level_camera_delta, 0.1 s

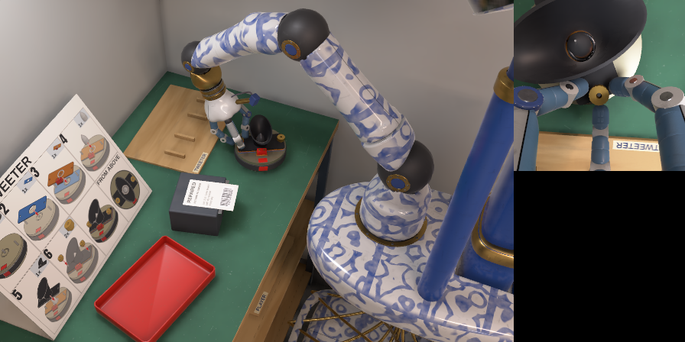R -32 1066 1082, 36 93 -9, -67 19 -72, 25, tips 0 -21 146, 18 10 146, -16 11 145. Base. Camera 1946, 1 74 67, 100 -1 0

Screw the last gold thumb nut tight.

R500500499500481499502t500500500i501501500m498500501 B500500500
